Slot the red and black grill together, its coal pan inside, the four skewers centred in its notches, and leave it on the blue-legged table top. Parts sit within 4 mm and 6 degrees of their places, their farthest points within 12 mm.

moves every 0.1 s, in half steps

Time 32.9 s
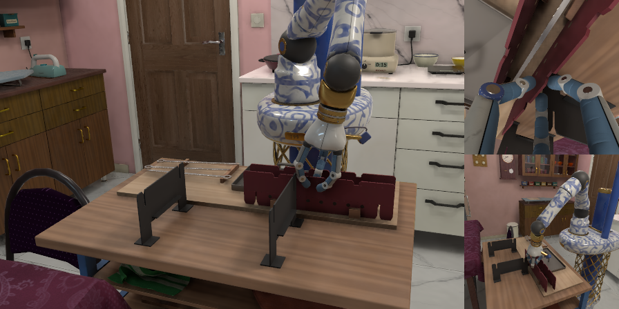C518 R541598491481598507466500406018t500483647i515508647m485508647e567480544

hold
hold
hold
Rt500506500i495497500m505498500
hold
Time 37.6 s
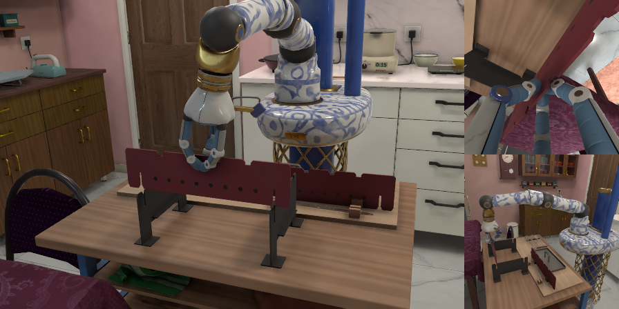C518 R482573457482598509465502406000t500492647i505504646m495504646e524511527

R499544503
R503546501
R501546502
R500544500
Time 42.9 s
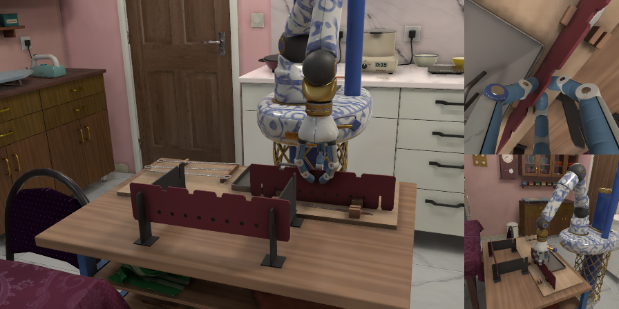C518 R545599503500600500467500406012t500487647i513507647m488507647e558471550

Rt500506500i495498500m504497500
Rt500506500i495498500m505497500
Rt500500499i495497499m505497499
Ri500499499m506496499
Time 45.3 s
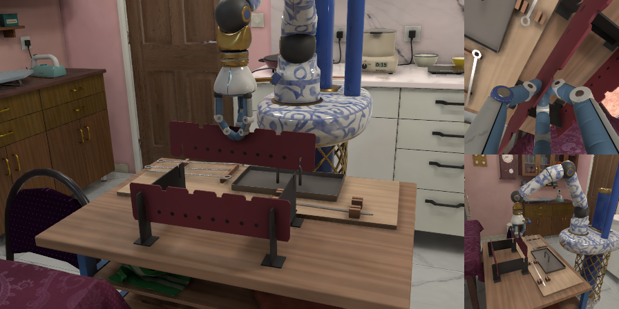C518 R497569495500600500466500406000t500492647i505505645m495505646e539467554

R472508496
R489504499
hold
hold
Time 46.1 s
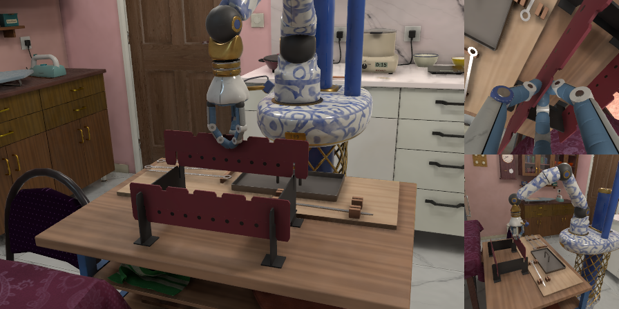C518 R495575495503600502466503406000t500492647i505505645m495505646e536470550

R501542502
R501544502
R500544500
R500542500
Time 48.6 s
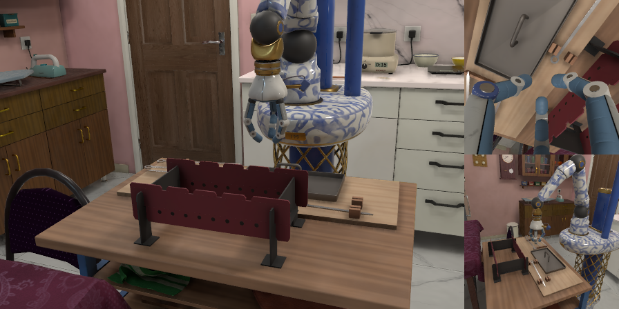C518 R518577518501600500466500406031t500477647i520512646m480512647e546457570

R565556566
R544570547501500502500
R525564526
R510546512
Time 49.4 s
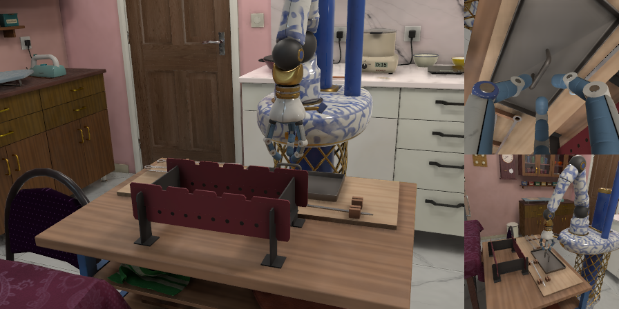C518 R530594531500600500466500406030t500477647i520512646m480512647e548459565

R500512500
R503526501
R503534501
R500534500497500499500
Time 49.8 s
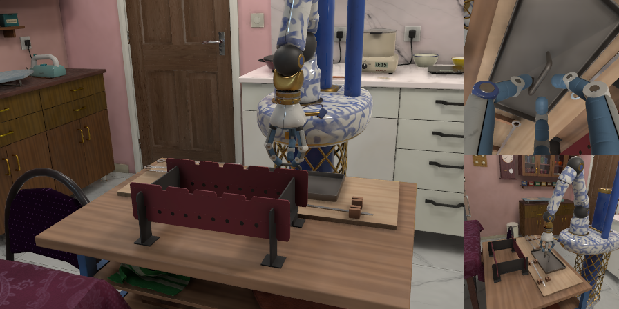C518 R531598531500600500466500406030t500477647i520512646m480512647e547462561

R500528500
R500520500
R501510502
hold
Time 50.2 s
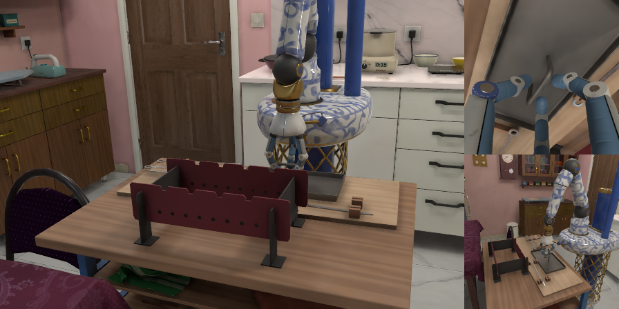C518 R531603531500600499466499406030t500477647i520512646m480512647e544464557

hold
hold
Rt500503500i498499500m502498500
Rt500505500i496498500m504497500
Rt500505500i496498500m504497500
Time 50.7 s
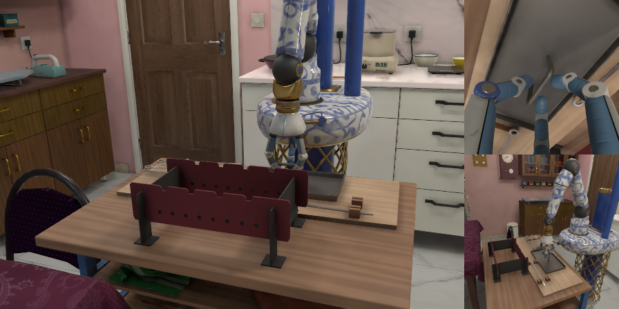C518 R531603531501600499466499406026t500479647i519511646m481511647e544464557

Rt500505500i496498500m505497500
Rt500505500i496498500m505498500
Rt500505500i496498500m505498500
Rt500505500i496497500m505497500
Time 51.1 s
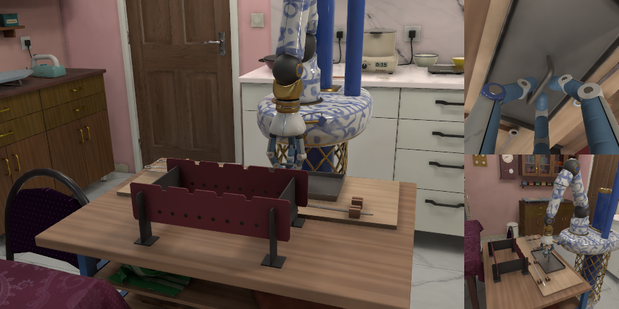C518 R531603531501600499466499406015t500486647i514509646m487508647e544464557

Rt500505500i496497500m505497500
Rt500505500i496497500m505497500
Rt500501500i496498500m505497500
R499500498i496498500m505497499
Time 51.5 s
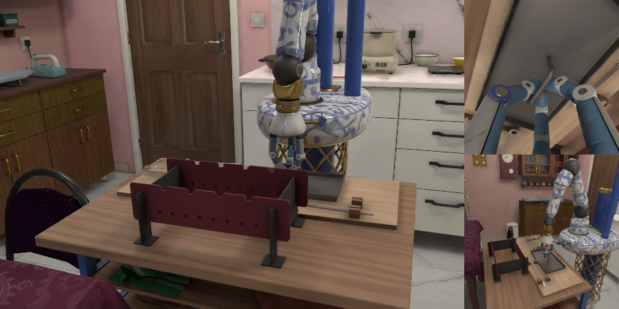C518 R531603531501600499466499406004t500490647i510506647m492505647e544464557

Ri496498500m505497499
R500496500i495497500
R500482500t500503499i498499499m502499499
R497462499t500512494i487493491m513493491
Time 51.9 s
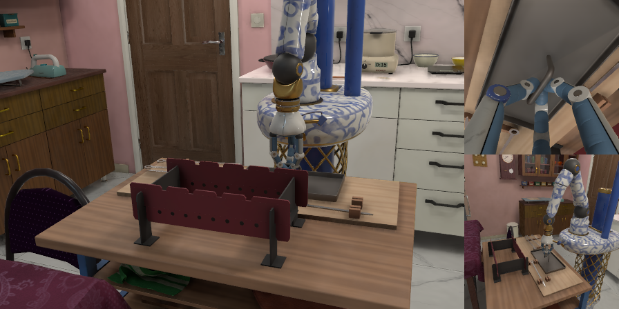C518 R531602531501600499466499406002t500488648i507504648m494504648e545463558

R494432494t500522487i477487481m524486480
R489408485t500527482i471483473m530482472
R478394471
R467396456i472484475m529484474
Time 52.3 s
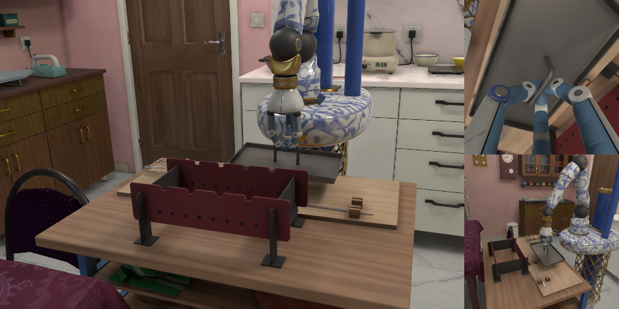C518 R528585528501600499466499406000t500492646i505503645m496501645e548456571

R453414437
R442438424t500523485
R435460414i473485476
R430476411501500502500e492536427
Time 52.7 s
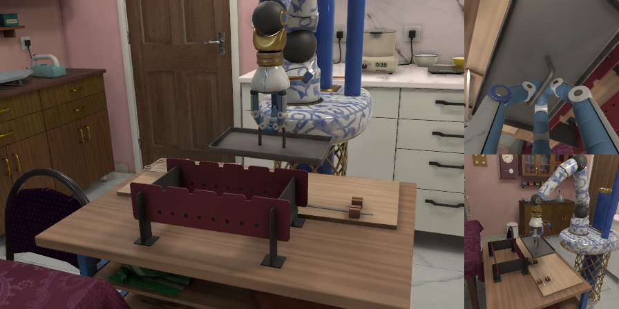C518 R517571513501600499466500406000t500492645i505503645m496502645e546457569

R429490409
R429496407
R429500409
R430498411
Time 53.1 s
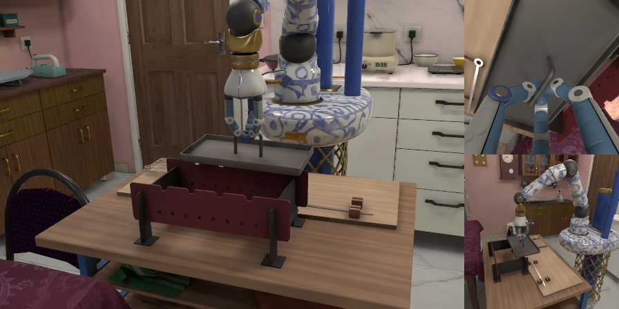C518 R502571494500600500466500406000t500492645i505503645m496502645e541467553

R433498414
R439498421
R454498439
R468496460
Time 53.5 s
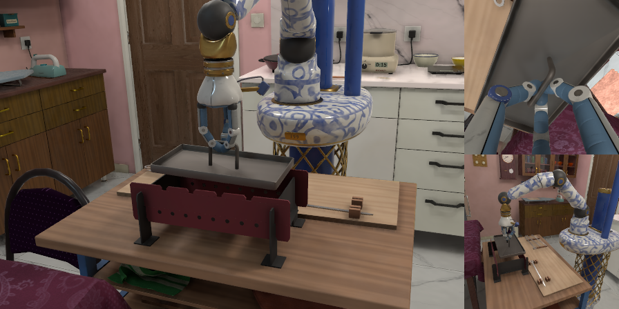C518 R490571478500600501466501406000t500492645i505503645m496502645e533480541

R484496482498500501500
R496496495
R500496500
hold
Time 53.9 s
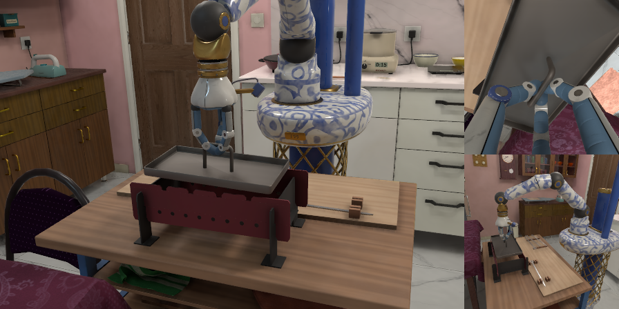C518 R488571476500600500466500406000t500492645i505503645m496502645e531482540

hold
hold
hold
hold
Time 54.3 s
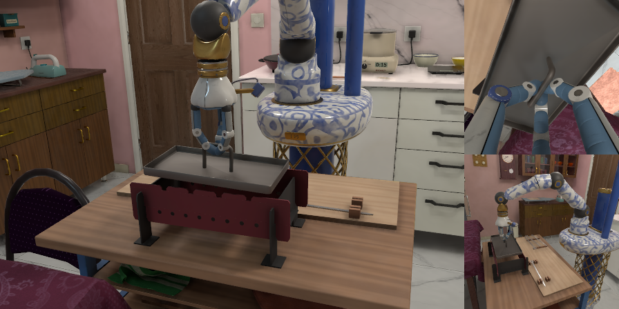C518 R488571476500600500466500406000t500492645i505503645m496502645e531482540

hold
R499514503499500496500
R499532504497502490500
R499546504
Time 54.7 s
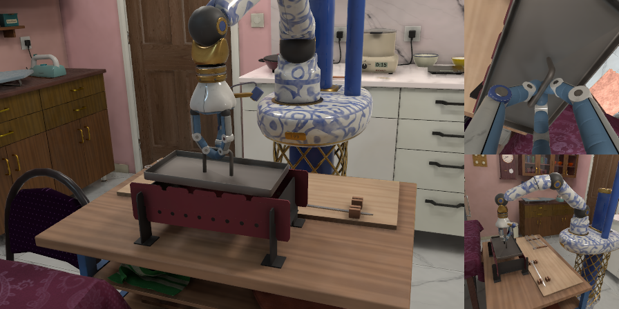C518 R488575476503600499465500406000t500492645i505503645m496502645e529483539

R501550502499500496500
R500554500
R500556500
R500554500
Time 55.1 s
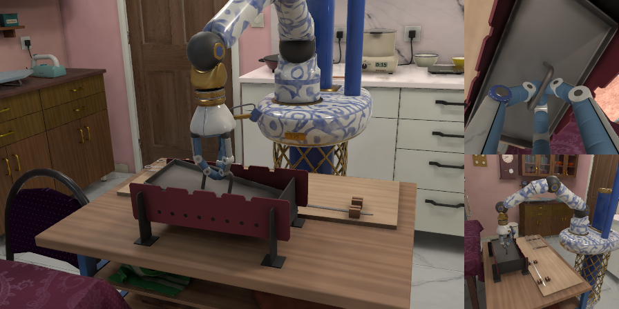C518 R488586476505600499465500406000t500493645i505503645m495502645e527488537

R501548502t500497501i500501501m501501501
R500536500t500501499i497499499m504499498e501520489
R500522500t500511494i486492490m516492489e503514491
R501514502t500521487i474486479m527486478
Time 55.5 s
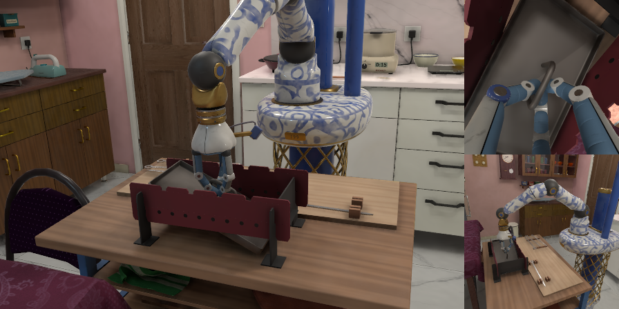C518 R488594476505600499465500406000t500491646i506503646m495502646e527492534

Rt500524485i471484475m529484474
R500494500
hold
hold
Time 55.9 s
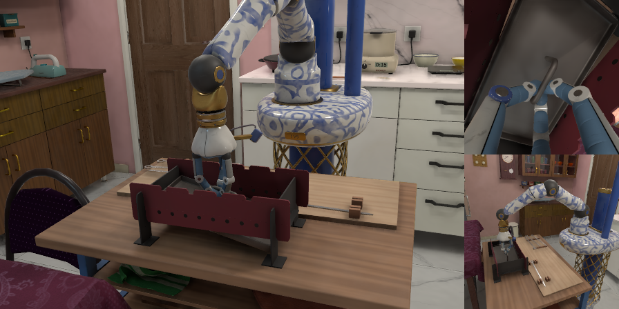C518 R488596476505600498465500406000t500493645i505503645m495502646e527493534

R503488501502500506500t500522485
R503480501504500513500m529484474
R504478499505500517500
R502482499508500518500
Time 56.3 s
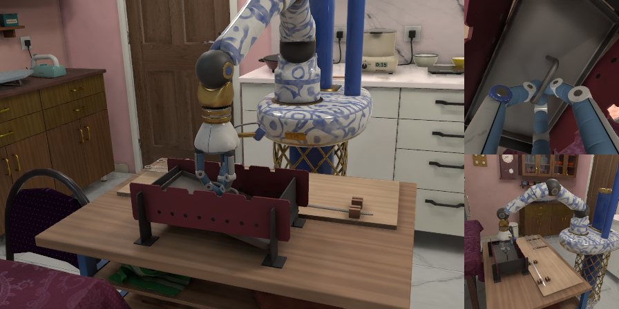C518 R488593476497600501465500406000t500493645i505503645m495502646e532491534

R502482499507500517500
R502480499505500515500
R500484500503500510500
hold
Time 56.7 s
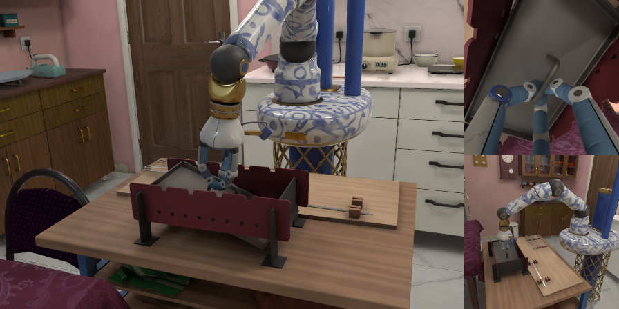C518 R488590476487599504465500406000t500493645i505503645m495501646e537491533

hold
hold
R501484502
R501472502
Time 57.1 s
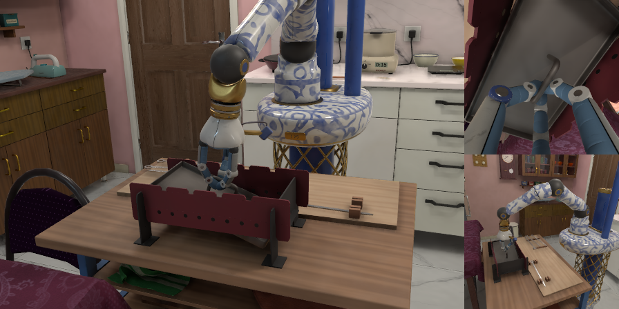C518 R488590476487599505465500406000t500493645i505503645m495501646e537491533

R501466502
R499466503
R498470501
R500474500
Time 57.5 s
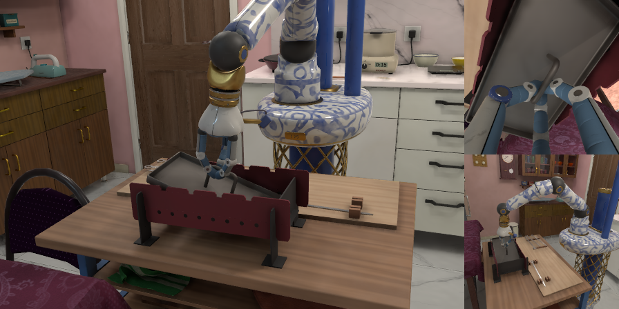C518 R488584476487599505465500406000t500493645i505503645m495501646e537488535

R500484500498500494500
R500492500496500487500
R498498501495500483500
R500498500495500483500
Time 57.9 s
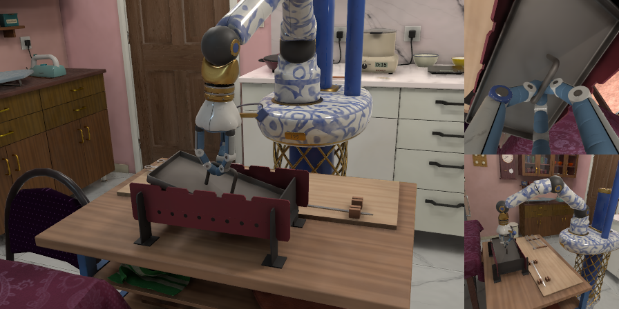C518 R488582476494600502465500406000t500493645i505503645m495501646e534487536

R501498502493500483500
R501498502493500485500
R499498503497500490500
hold
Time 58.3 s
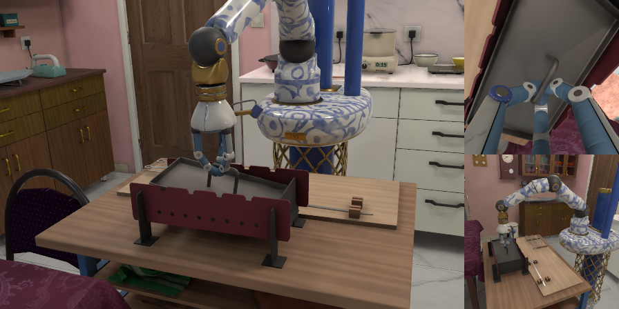C518 R488583476504600498465500406000t500493645i505503645m495502646e529486537

R500496500
hold
R501498502
R501506502
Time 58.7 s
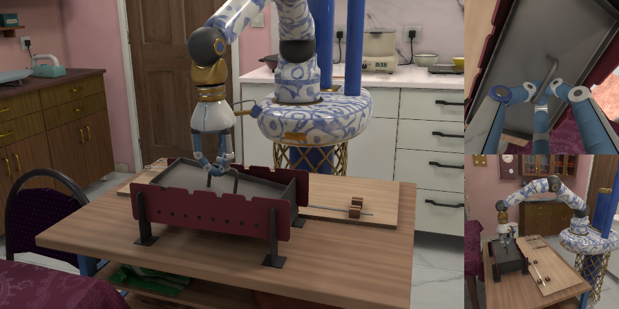C518 R488583476504600499465500406000t500493645i505503645m495502646e529487537

R503514501
R503518501
R503518501500502500500
R499518503
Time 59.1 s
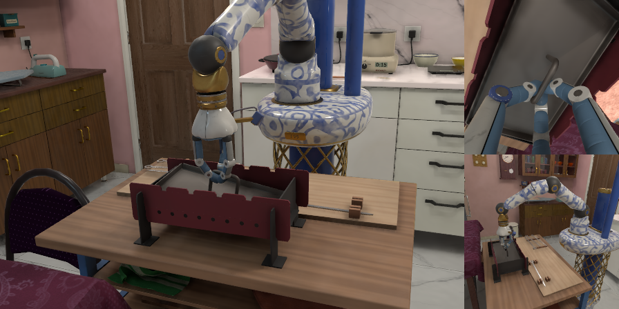C518 R489587476505600499465500406000t500493645i505503645m495502646e528488536

R494518502
R492518502
R493516504
R493514504
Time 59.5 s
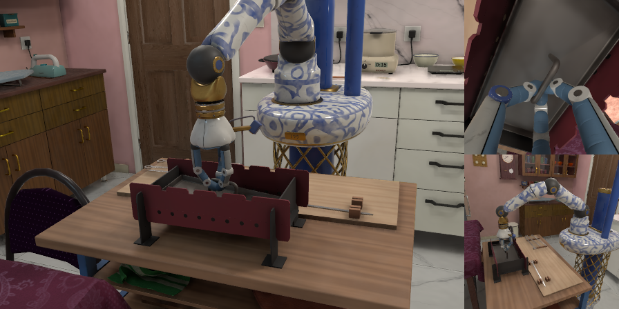C518 R487592476505600499465500406000t500493645i505502645m495501646e527490535

R491514505
R492514502
R494510502
R496504501
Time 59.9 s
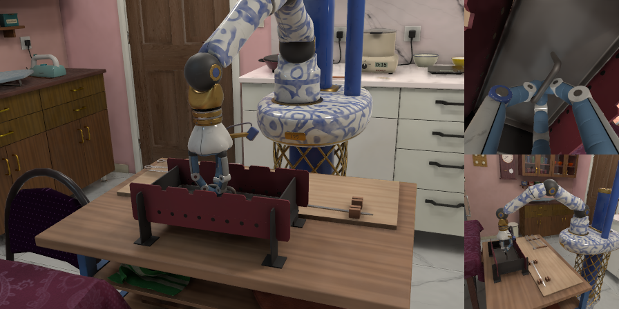C518 R486595477505600499465500406000t500493645i505502645m495501646e526492534

hold
hold
hold
R503496501
R504496501500498500500
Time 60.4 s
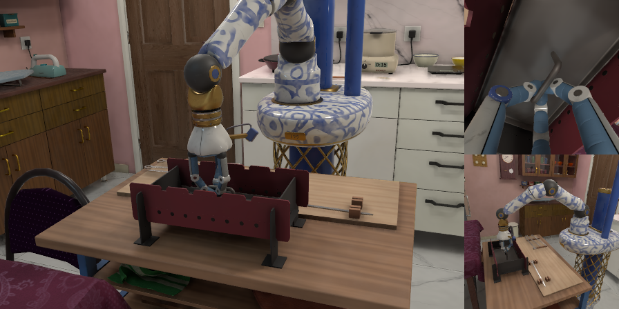C518 R486595477505600499465500406000t500493645i505502645m495501646e526492534

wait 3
R500498500t500518488i476487480m526486478
Rt500506495i489494491m512495490
Rt500492500i506504500m494505499
R501498502t500487502i512508502m487509501
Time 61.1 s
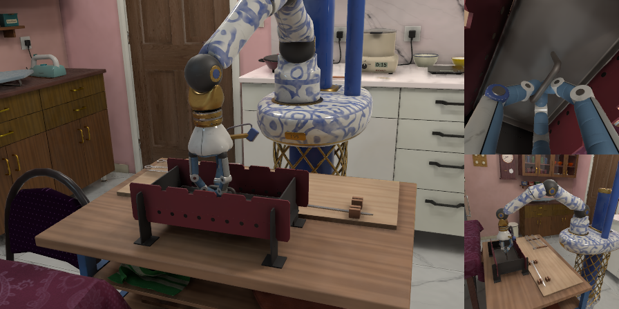C518 R486595477505600498466500406002t500489645i508504644m493503645e526492534

Rt500489502
hold
hold
Rt500499500
R502500499
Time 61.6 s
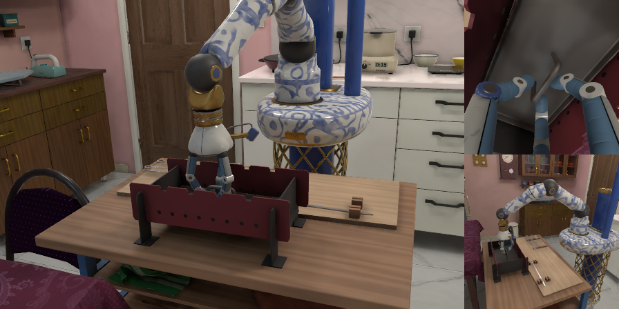C518 R486595477505600499465500406024t500480647i517510647m482510647e526492534

R504500499
R506500498
R508498498
R506488498
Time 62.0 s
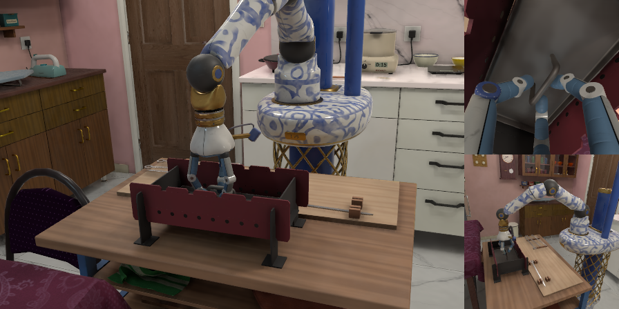C518 R487595477505600499465500406025t500480647i517510647m482511647e526492534

R501472502
R491450519
R481430546500498500500e507444536
R470430577500496500500e505432549
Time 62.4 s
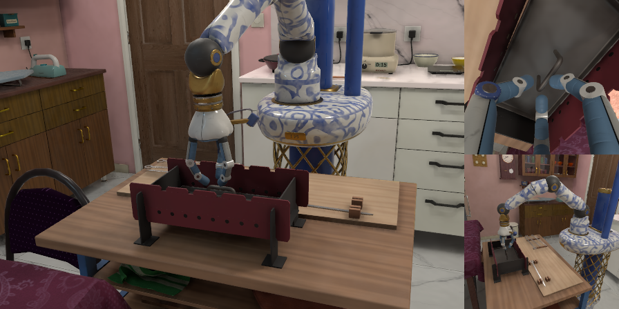C518 R486586481504600498466500406025t500480647i517510647m482511647e527485539

R462448600500494500500
R457468616501494502500
R458482620503494501500
R461492621503494501500
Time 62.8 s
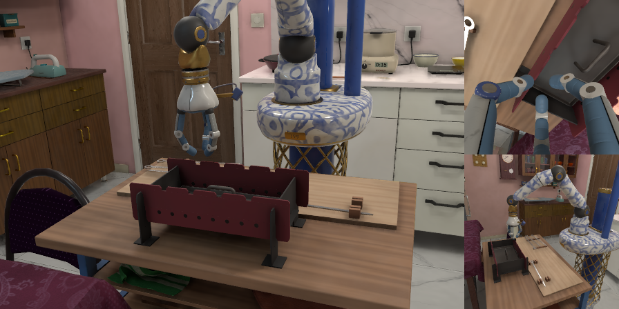C518 R477578503504600498470499405025t500479647i517510647m482511647e526472551

R461498621503492503500
R461500621503492503500
R461500621503492501500
R460506620503492501500
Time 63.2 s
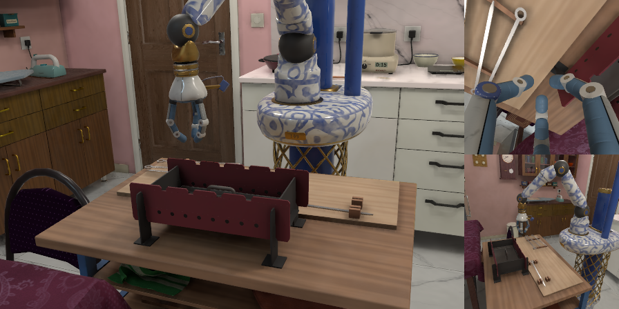C518 R469578528502600499475499403025t500479647i517510647m482511647e522464562

R460514620501492502500
R464532612501494502500
R468556604503494501500
R473576582e448528495
